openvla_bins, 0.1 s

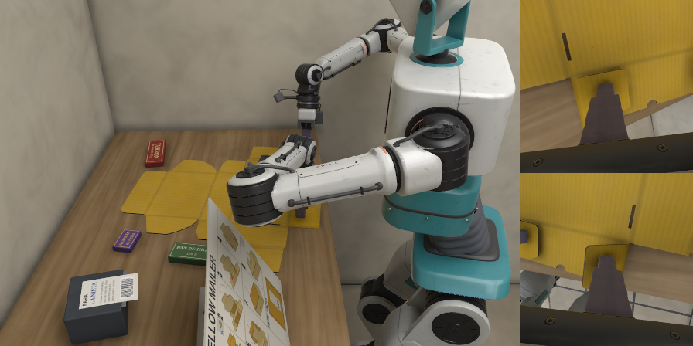R 132 -24 1425, -3 97 22, 14 -22 97, 0. L 107 104 1287, 8 61 79, 12 -79 60, 0. Base. Camera 804, -3 -84 -54

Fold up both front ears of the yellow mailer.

128 139 128 128 128 128 0 128 128 128 128 128 128 0 128 128 128
